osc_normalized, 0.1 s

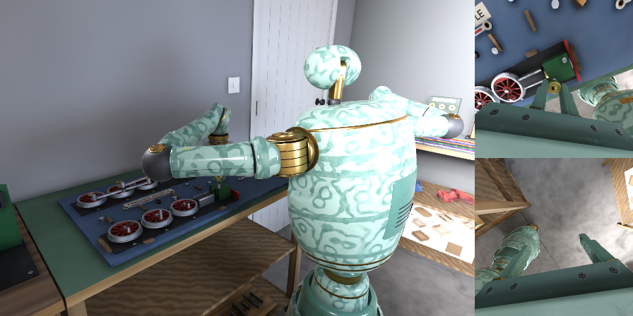R 170 -530 132, 2 -2 -100, -27 -96 1, 98. L 389 208 108, 0 0 -100, -62 -79 0, 23. Base. Camera -324 817 508, 67 -66 -33, -70 -72 1

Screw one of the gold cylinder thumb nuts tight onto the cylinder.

[0.000, 0.000, 0.000, 0.000, 0.000, 0.000, -0.77, 0.000, 0.000, 0.000, 0.000, 0.000, 0.000, 1.00, 0.000, 0.000, 0.000]
